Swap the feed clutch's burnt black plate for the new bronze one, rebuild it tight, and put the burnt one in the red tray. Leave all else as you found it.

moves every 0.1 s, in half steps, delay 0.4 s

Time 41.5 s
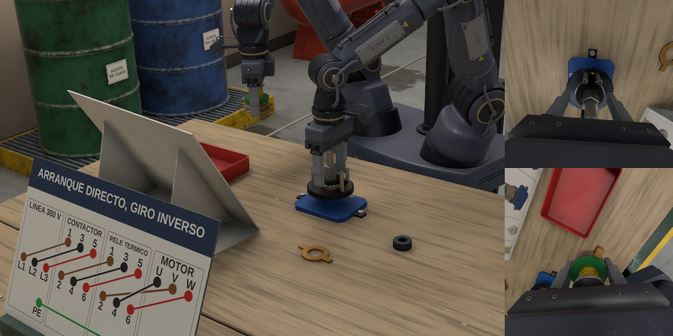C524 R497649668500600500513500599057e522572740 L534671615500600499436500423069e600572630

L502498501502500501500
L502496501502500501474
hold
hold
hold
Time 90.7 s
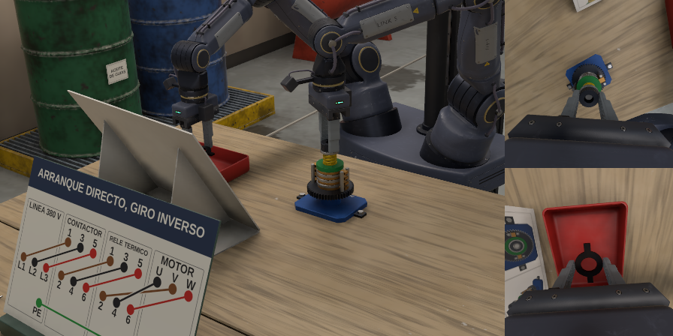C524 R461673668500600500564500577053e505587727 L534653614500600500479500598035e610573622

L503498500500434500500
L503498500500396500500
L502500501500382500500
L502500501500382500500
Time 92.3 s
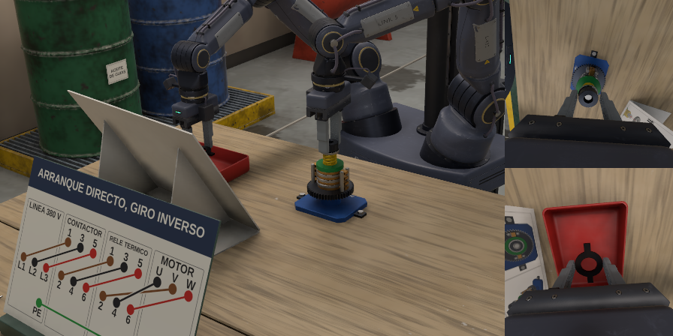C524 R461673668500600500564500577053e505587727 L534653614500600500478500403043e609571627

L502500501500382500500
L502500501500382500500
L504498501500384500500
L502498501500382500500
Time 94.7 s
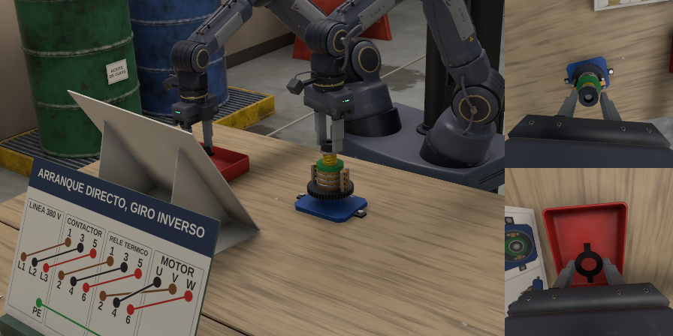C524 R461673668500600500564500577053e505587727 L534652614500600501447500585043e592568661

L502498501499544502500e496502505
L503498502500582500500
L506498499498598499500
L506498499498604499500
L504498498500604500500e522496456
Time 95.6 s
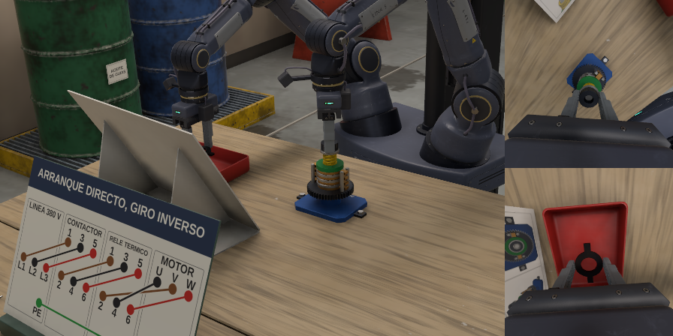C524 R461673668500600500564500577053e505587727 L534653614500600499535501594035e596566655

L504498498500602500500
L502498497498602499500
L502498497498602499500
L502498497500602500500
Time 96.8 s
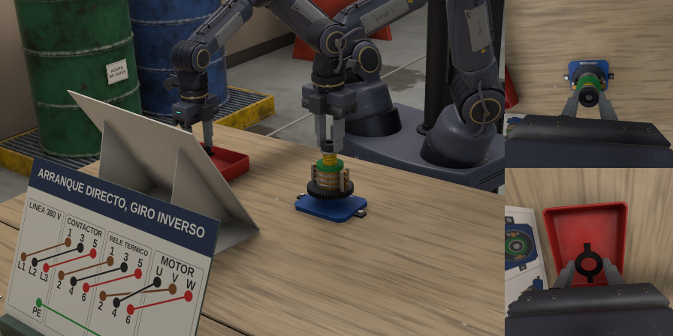C524 R461673668500600500564500577053e505587727 L534653614500600500544500410035e605567638

L501498498499602502500
L501498498499600502500
L501498498500604500500
L501498498498604499500
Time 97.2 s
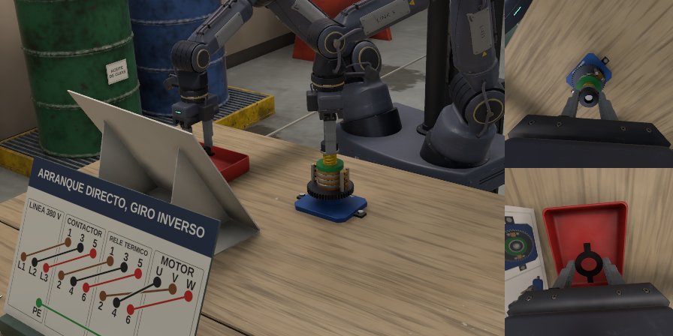C524 R461673668500600500564500577053e505587727 L534653614500600500479500402035e606568634

L501498498498604499500
L503498500500600500500e500504490
L503498500500600500500
L503498500500582500500
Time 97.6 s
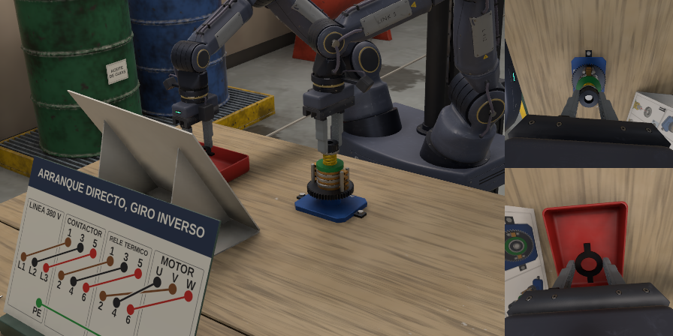C524 R461673668500600500564500577053e505587727 L534653614500600500416500445035e607570630

L503498500500566500500
L503498500500558500500
L503498500500556500500
L503498500500556500500
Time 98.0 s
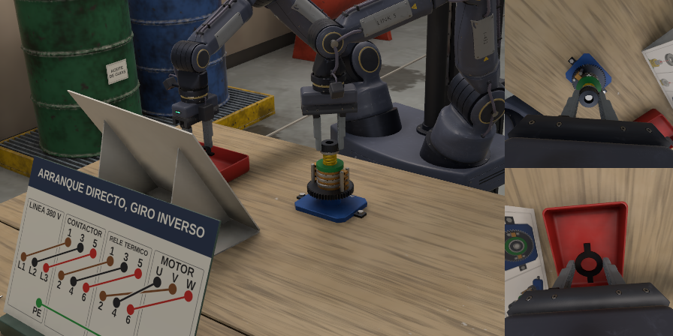C524 R461673668500600500564500577053e505587727 L534653614500600500402500522035e608570628

L504498501498556499500
L504498501498558499500
L504498501500556500500
L504498501500542500500
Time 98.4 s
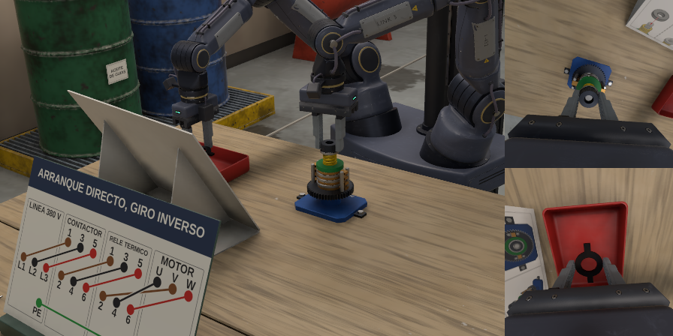C524 R461673668500600500564500577053e505587727 L534653614500600500417500556035e609571626

L504498501500528500500
L506498499498522499500
L506498499498520499500
L502498501500498500500
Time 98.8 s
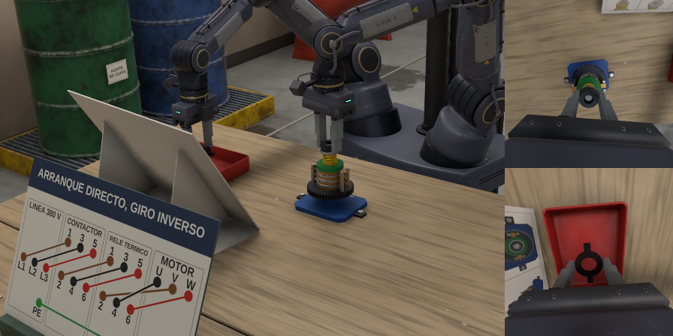C524 R461673668500600500564500577053e505587727 L534653614500600500448500585034e609572624

hold
hold
hold
hold
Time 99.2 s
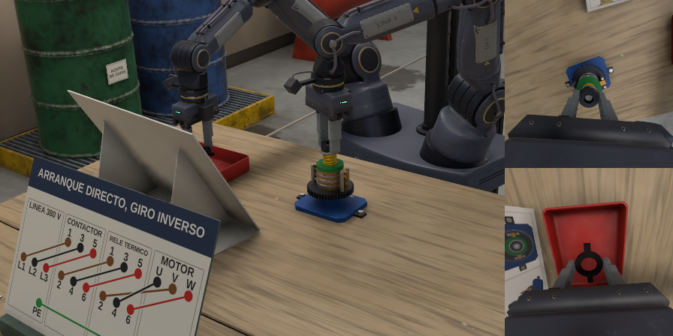C524 R461673668500600500564500577053e505587727 L534653614500600500456500590034e609572624

R502512501 L503498500500520500500
R502526501 L503498500500540500500
R502532501 L502498501500544500500e502512478
R503532500 L503500502501536498500e505526455
R503532500 L504500501500526500500e506530451
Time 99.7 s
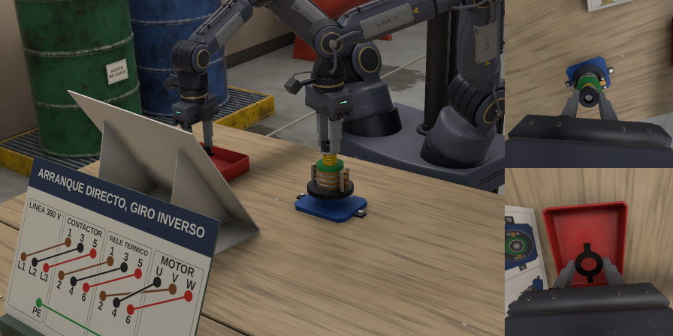C524 R461674668500600500564500577053e505587727 L534653614500600500459500591034e609572624

R502532501 L503498500500516500525e504524462
R502524501 L503498500500510500500
R502514501
hold
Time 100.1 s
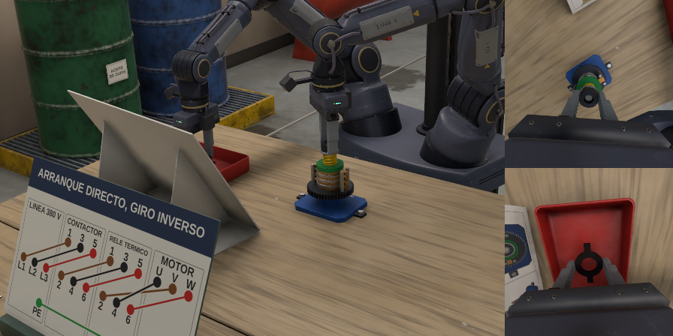C524 R461682668500600500564500577053e503590726 L534653614500600500483500599034e611576617

R503500502
hold
hold
hold
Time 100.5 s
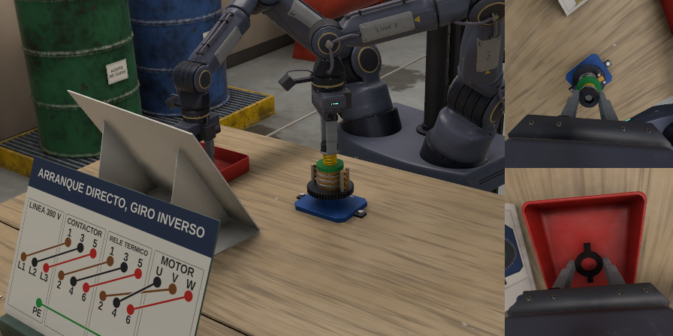C524 R461686668500600500564500577053e502591725 L534653614500600500486500599049e611578615

hold
hold
R502500501500500500513
hold
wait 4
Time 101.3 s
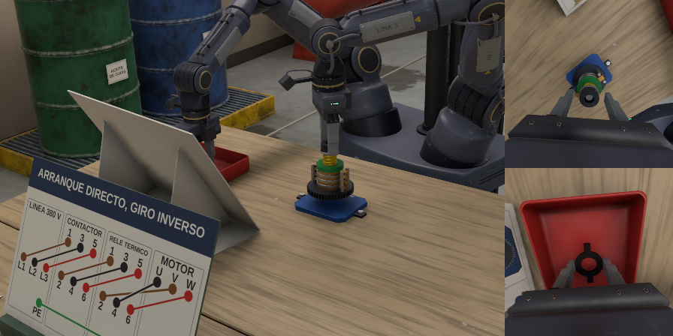C524 R461686668500600500564500577053e502591725 L534653614500600500487500599059e611578615

R500494500 L502496501
R500480500 L502480501
R502460501 L503458502e507502495
R502440501 L512436501e515502491
R502424501 L524428496e525502491
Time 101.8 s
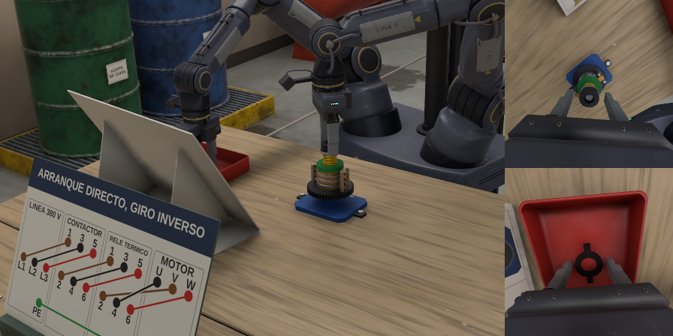C524 R461686668500600500564500577066e502591725 L534653614500600500487500599059e611578615

R508422506 L545442492e543502491
R513424513 L568464488e562506486
R523432526 L581476488e572510483
R533444539 L582480486e575516483
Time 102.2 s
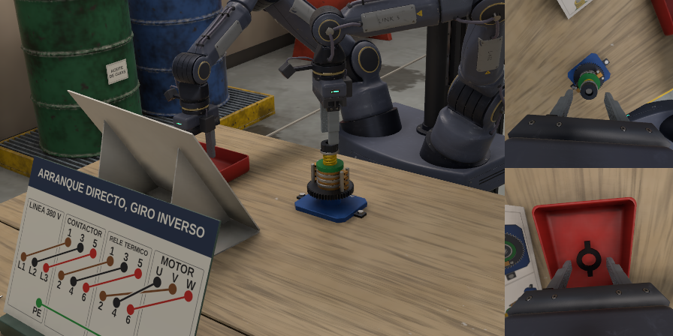C524 R461676668500600500564500577066e505587727 L536642614500600500487500599059e615577614

R533462539 L570486489e561518484
R525474533 L553490491e547518486
R515486520 L529494495e523512490
L510498500e505506494
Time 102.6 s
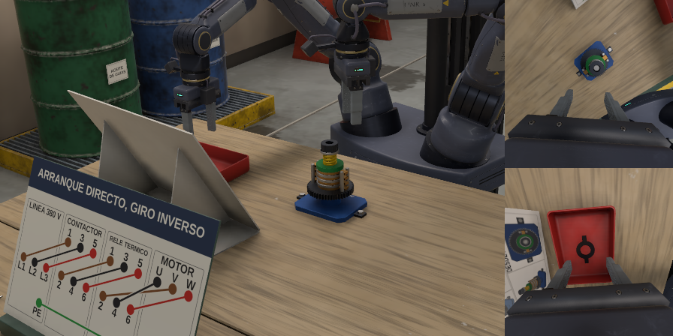C524 R465660672500600500564500577066e511580734 L550635611499600500487500599059e631579611

hold
hold
hold
hold
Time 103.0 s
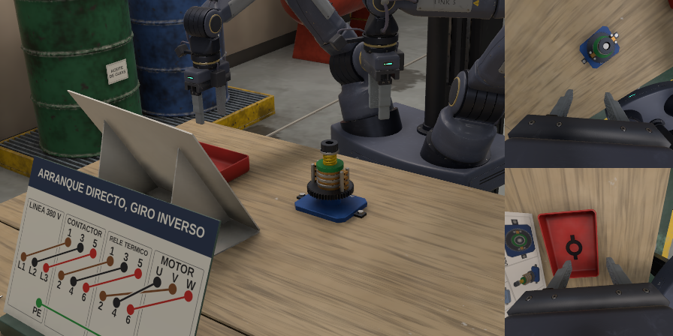C524 R469656678500600500564500577066e515577738 L559633609500600500487500599059e638581610

hold
L500500503
hold
hold
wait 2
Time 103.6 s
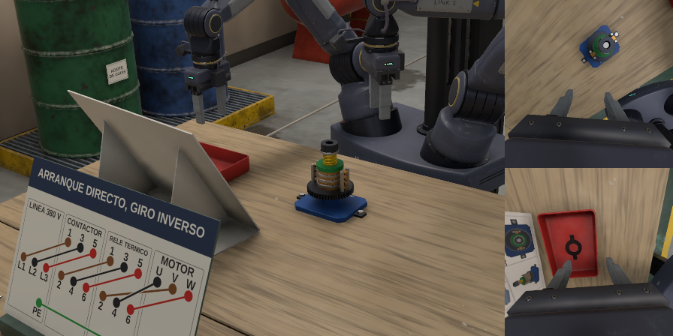C524 R469656678500600500564500577066e514577738 L559633609500600500487500599059e637581610

hold
hold
hold
hold
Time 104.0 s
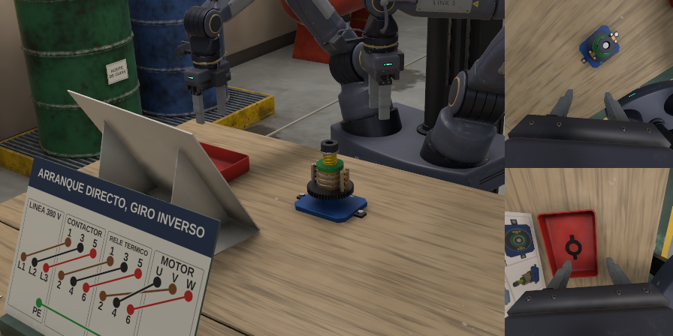C524 R469656678500600500564500577066e514577738 L559633609500600500487500599059e637581610

hold
hold
hold
hold
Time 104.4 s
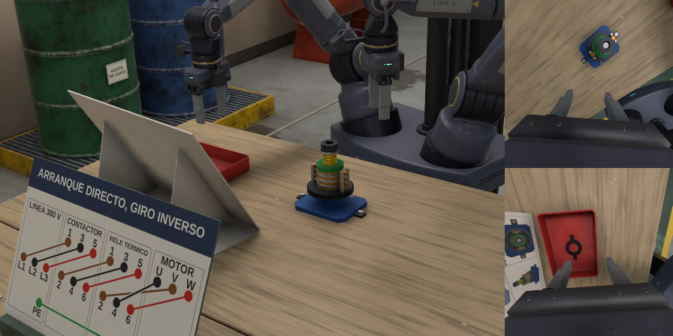C524 R469656678500600500564500577066e514577738 L559633609500600500487500599059e637581610

done
